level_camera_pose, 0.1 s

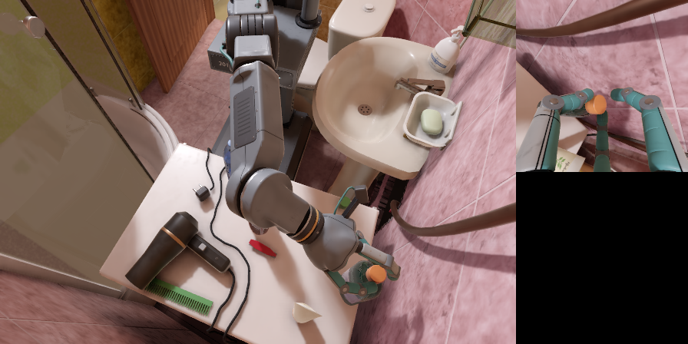R 193 530 93, 79 50 -35, -12 -43 -89, 32, tips 0 -23 147, 20 12 146, -22 13 147. Camera 741, -2 88 48, 100 2 0
R548633273579550465488457411032t500500500i500500500m500500500

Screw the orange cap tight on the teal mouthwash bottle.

R548633273579550465488457411031t500499500i496498500m499500500
